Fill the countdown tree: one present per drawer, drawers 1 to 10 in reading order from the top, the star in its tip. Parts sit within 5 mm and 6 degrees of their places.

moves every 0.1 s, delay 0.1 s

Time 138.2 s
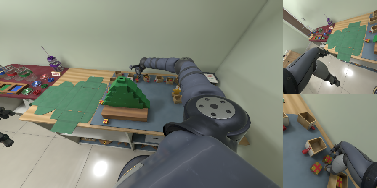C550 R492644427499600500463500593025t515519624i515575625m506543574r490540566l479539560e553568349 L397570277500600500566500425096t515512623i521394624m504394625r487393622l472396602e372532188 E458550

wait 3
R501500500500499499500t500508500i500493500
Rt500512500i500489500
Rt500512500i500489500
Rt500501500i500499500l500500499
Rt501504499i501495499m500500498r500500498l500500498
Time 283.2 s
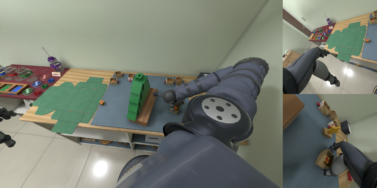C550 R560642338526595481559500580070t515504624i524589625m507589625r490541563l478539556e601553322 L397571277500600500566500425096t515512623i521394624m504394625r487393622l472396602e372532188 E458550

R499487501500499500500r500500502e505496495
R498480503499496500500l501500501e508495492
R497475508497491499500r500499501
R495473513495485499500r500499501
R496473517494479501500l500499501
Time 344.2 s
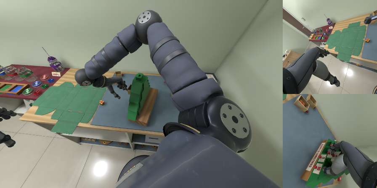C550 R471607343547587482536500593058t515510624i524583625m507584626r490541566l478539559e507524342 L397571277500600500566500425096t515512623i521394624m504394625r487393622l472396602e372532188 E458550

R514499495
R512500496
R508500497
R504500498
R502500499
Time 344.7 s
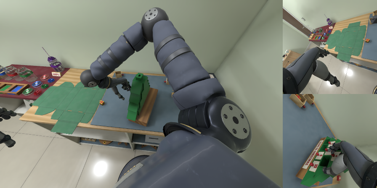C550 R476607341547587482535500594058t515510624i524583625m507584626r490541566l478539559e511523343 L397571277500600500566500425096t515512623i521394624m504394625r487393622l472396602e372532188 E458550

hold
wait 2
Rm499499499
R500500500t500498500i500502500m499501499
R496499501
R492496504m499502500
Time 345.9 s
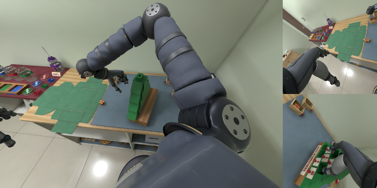C550 R472597354546587483534501594062t515508624i524585625m506585626r490541566l478539559e514519342 L397571277500600500566500425096t515512623i521394624m504394625r487393622l472396602e372532188 E458550

R522463539502495503500
R531465536502494503500
R538469533501493504500e554487500
R544474531501492504500e561491498
R548478528501491505500e565499496
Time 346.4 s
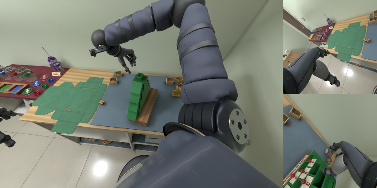C550 R489579373542590490522501597062t515508624i524585625m506585626r490541566l478539559e541512343 L397571277500600500566500425096t515512623i521394624m504394625r487393622l472396602e372532188 E458550

R551483525501491505500e571514496
R554487524501490505500e573532496
R556493523501490505500e573545492
R557499522501489506500e569553485
R557504520500489506500e561557479
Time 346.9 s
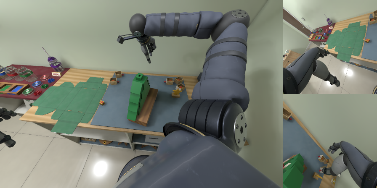C550 R518574386533594498503501600062t515508624i524585625m506585626r490541566l478539559e579530338 L397571277500600500566500425096t515512623i521394624m504394625r487393622l472396602e372532188 E458550

R556509519500489506500e553558474
R556515518500489506500
R555521517500489506500
R553526517499488506500
R550531517499488506500e521543467
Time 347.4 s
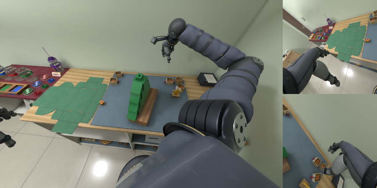C550 R548583396521598503482501598062t515508624i524585625m506585626r490541566l478539559e601558321 L397571277500600500566500425096t515512623i521394624m504394625r487393622l472396602e372532188 E458550

R546535516499488506500e514536472
R543539516498488506500e510528476
R540543515498489506500e507521480
R537546514499490505500e503516487
R533548514498490505500e500511494
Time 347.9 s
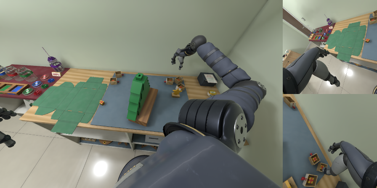C550 R568602403509600503463501593062t515508624i524585625m506585626r490541566l478539559e606571310 L397571277500600500566500425096t515512623i521394624m504394625r487393622l472396602e372532188 E458550

R530549514498490505500e497508501
R527548513498490504500e495504506
R522543511499492504500e493504510
R515532508499494503500e492504510
R509520505
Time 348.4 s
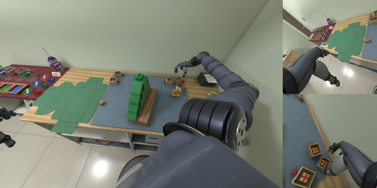C550 R583627410500600500448500586062t515508624i524585625m506585626r490541566l478539559e604575311 L397571277500600500566500425096t515512623i521394624m504394625r487393622l472396602e372532188 E458550

R504508502
hold
hold
R500500500500499500500
R500500500
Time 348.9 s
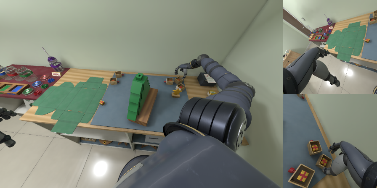C550 R584631411500600500447500585062t515508624i524585625m506585626r490541566l478539559e603575313 L397571277500600500566500425096t515512623i521394624m504394625r487393622l472396602e372532188 E458550

R500500500500500500500
hold
hold
R499504500
R500510500
R500517500e491521499
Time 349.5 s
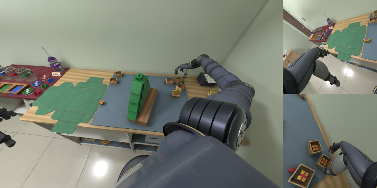C550 R584632411500600500446500584062t515508624i524585625m506585626r490541566l478539559e602576314 L397571277500600500566500425096t515512623i521394624m504394625r487393622l472396602e372532188 E458550

R499522500e484535499
R498521501e484531500
R499517501e487521500
R499510500e492512500
R500505499e496506499
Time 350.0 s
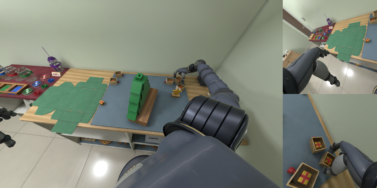C550 R584642411500600500446500584062t515508624i524585625m506585626r490541566l478539559e595589314 L397571277500600500566500425096t515512623i521394624m504394625r487393622l472396602e372532188 E458550

hold
hold
hold
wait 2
Rt500508500i500491500m500491500
Rt500512500i500488500m500488500
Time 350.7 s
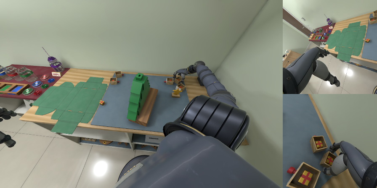C550 R584643411500600500446500584059t515510625i524583625m506584626r490541566l478539559e595590314 L397571277500600500566500425096t515512623i521394624m504394625r487393622l472396602e372532188 E458550

Rt500507500i500493500m500492500
Rt500507499i499497500m500497499
Rt501518497i499493499m500493498r500500497l501501498
Rt502529493i498487498m500488496
R500498500t502529493i499486497m500486496r500500497l501501497
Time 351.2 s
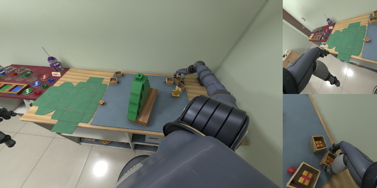C550 R584643411500600500446500584045t515517624i524577626m506577626r490541564l479540558e595590314 L397571277500600500566500425096t515512623i521394624m504394625r487393622l472396602e372532188 E458550

R499494500t503530492i499483496m500483495r500500497
R498484499500499501500l500500498
R495472497500499502500i498484497m499484495r500500497l500500498e511486498
R491460495499498504500t502529493i498485498m499485496l500500498e517473498
R485450493498496507500t502527493i498486497m499486496r500501497l500501498e519463500
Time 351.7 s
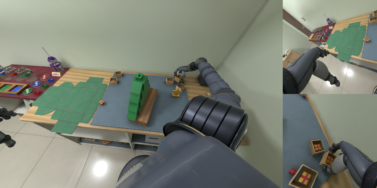C550 R581631410497600499445499583044t515517624i524576625m506576625r490541560l479540554e599583313 L397571277500600500566500425096t515512623i521394624m504394625r487393622l472396602e372532188 E458550

R477447490497494508500t502526494i499487497m500487496l500501498e516463501
R469449488498493506500t502524495i499488498m500488497r500501497l500501498
R462458485498491503500t502523495i499489498m500489497l500501498
R456473483499490502500t502522495r499501498
R454494482500490501500
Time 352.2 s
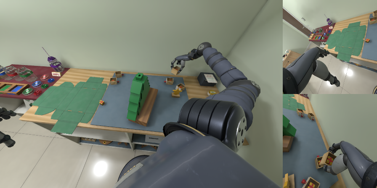C550 R566609404489599495435496576044t515517624i524576625m506577625r490542556l478542551e604572313 L397571277500600500566500425096t515512623i521394624m504394625r487393622l472396602e372532188 E458550

R455515482500490500500
R461532484500491500500t502524495i499488498m499488497r500501500e501489503
R468541487500493500500t502525495i499487498e501480506
R474547489501494498500e498475511
R477549491503495496500e493474517
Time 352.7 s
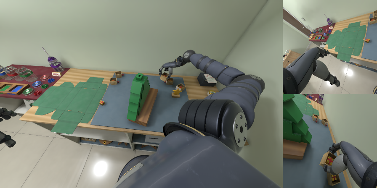C550 R543625395491599494423497563044t515517624i524576625m506576625r490543556l478542551e604564316 L397572277500600500566500425096t515512623i521394624m504394625r487393622l472396602e372532188 E458550

R482543493504497496500e490475519
R488532495504498496500e490482516
R494520497e492490511
R498508499501499499500
hold
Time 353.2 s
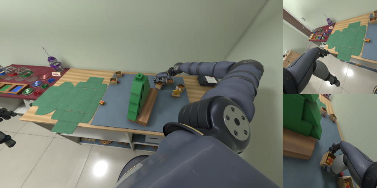C550 R537640393497600498420499560044t515517624i524576625m506576625r490543556l478542551e600556323 L397572277500600500566500425096t515512623i521394624m504394625r487393622l472396602e372532188 E458550

hold
hold
R500502500
R500504500501501499500
R500506499501501498500
R499506499501500498500
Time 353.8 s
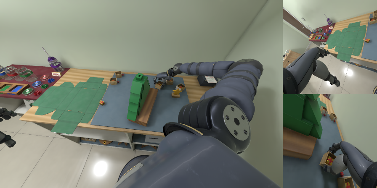C550 R537641393498600499420499560044t515517624i524576625m506576625r490543556l478542551e599555324 L397572277500600500566500425096t515512623i521394624m504394625r487393622l472396602e372532188 E458550

R499505499501500499500t501524495
R500503499
R500501500
hold
hold
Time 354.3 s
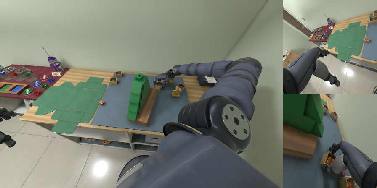C550 R537643393499600500420500560044t515517624i524576625m506576625r490543556l478542551e599555325 L397572277500600500566500425096t515512623i521394624m504394625r487393622l472396602e372532188 E458550

hold
Rt501512498i499494499m500494499
Rt501500500i500499500m500499500
Rt500499500i500502500m500501500
Rt500498500i500503500m500503500
Rt500497500i500504500m500504500
